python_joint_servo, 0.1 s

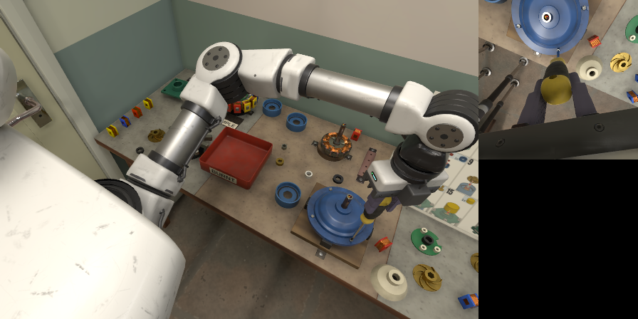R joints -5 114 81 97 65 96 -133, 569 -360 1030, -1 1 -100, 62 -79 -1, 30. Torso joints 573. Base. Camera 199 -266 1499, 54 34 -77, 53 -85 -1
arm.servo_j([-0.093, 1.987, 1.411, 1.694, 1.129, 1.678, -2.324])
arm.gripper.move(0.030)
torso.move(0.573)
base.move(0.000, 0.000, 0.000)

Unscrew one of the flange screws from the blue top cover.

arm.servo_j([-0.098, 2.002, 1.429, 1.696, 1.112, 1.656, -2.636])
arm.gripper.move(0.020)
torso.move(0.572)
